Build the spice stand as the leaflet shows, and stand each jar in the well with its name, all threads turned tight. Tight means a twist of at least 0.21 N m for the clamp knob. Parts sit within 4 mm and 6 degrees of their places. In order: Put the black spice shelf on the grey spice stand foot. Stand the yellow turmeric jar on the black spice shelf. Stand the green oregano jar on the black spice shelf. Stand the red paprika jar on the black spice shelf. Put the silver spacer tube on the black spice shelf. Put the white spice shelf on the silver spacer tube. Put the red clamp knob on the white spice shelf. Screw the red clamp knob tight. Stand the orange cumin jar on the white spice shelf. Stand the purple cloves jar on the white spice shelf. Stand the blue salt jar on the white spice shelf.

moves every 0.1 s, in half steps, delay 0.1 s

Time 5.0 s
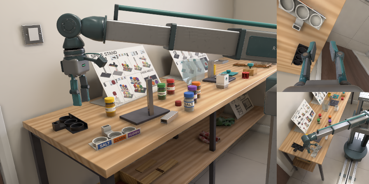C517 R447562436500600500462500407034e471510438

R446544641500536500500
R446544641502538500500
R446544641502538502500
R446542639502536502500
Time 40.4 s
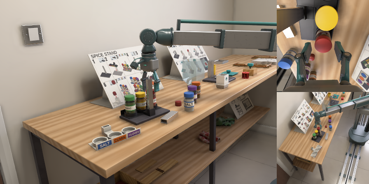C517 R507576511500600500427500568057e532523513

R584468466510496493500
R610470454512494491500
R607470436513492489500
R578466414515492487500
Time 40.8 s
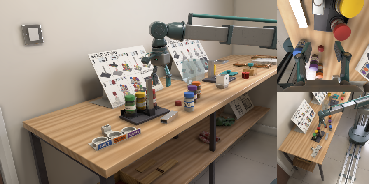C517 R522570505504600506425499566057e542517505

R529466394517492485500
R476474383517492485500
R444500387515492485500
R437538403515492485500
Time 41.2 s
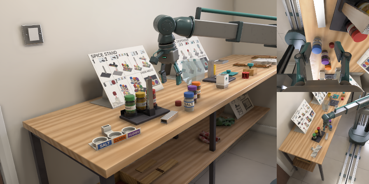C517 R526565486511598517421498562057e546513485

R453576432513492487500
R474600461511494489500
R491596484510496492500
R498574496506496494500
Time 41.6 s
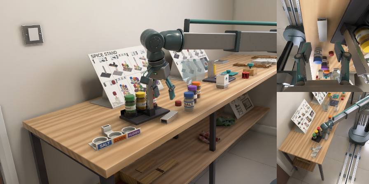C517 R518578475518595525419500558057e533524468

R498544500504498498500
R500522500
R500506500500500500500
hold
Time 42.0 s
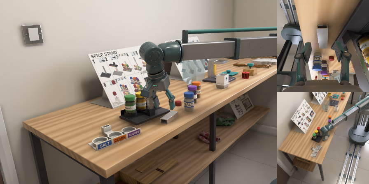C517 R518586475519594528418500557057e531533466

hold
R500512500
R500526500
R500548500
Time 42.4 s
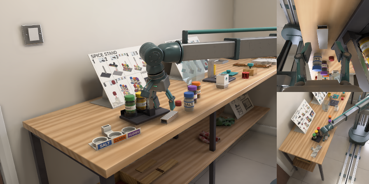C517 R518587475520594528418500557057e531534466

R502564500
R502562500
R500546500500500500460
R500526500500500500460
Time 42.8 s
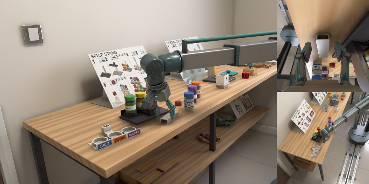C517 R518597475520594528418500557057e531542466

R500512500500500500460
R500504500
R500502500500498500460
R500500500500498500462
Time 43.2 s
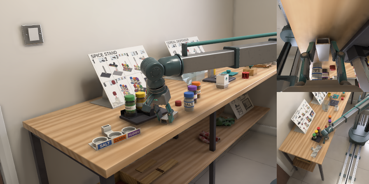C517 R518599475520594528418500557032e531545466

hold
hold
hold
hold
R500486500
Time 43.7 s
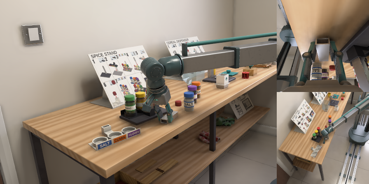C517 R518599475520594528418500557031e531545466

R500468500
R500434500
R500404500
R498378502500492500500
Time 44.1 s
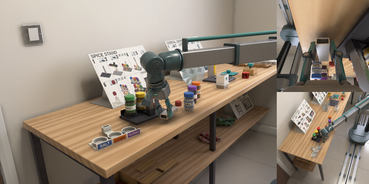C517 R518592475519594528418500557031e531541466

R496360504500480498500
R494354506500458496500
R493354510500438494500
R491368512501422490500
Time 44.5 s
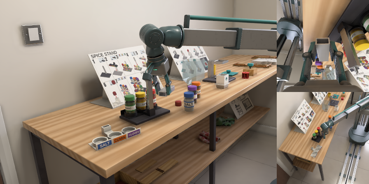C517 R518568475516594530409501542031e532520466

R489380513505412488500
R487394513509408486500
R487402513511408483500
R487404515513408481500
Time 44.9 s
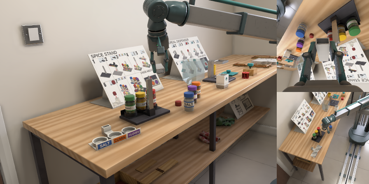C517 R515546478504592538401508490031e536501464

R487406515517410479500
R487406515521410477500
R487406515523412477500
R489406515525414475500
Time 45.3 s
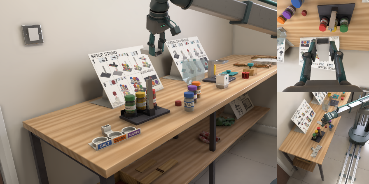C517 R513529480492588546423524441031e540488462

R489404513529414473500
R489406513533416470500
R487404513534418468500
R487406515536420466500
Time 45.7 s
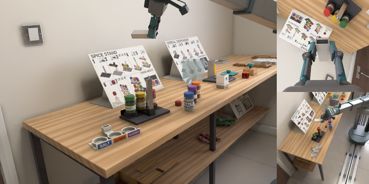C517 R511512483480582554468546417031e544476460

R487408515540420466500
R489422513542422464500
R489438511546424464500
R491460510548428462500
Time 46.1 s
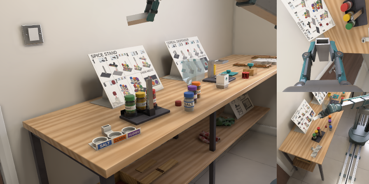C517 R509497485469574560519567428031e548465459

R492482508550430459500
R494506506552432459500
R494528504554436459500
R496552502556438457500
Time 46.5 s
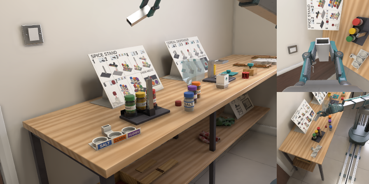C517 R507494486459563565561573468031e552467458

R498568502558442455500
R498582502560444455500
R500588500562446455500
R500592500564450453500
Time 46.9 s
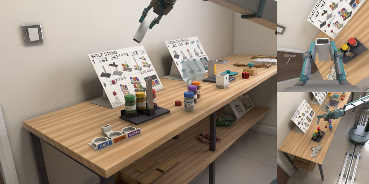C517 R507507487450551570581555518031e556483457

R500592498564454453500
R500582500560460457500
R500570500552468463500
R500550500539478472500
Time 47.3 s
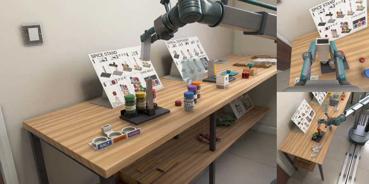C517 R507522487443539573582517555031e561504455

R500534500525486481500
R500518500511492489500
hold
hold
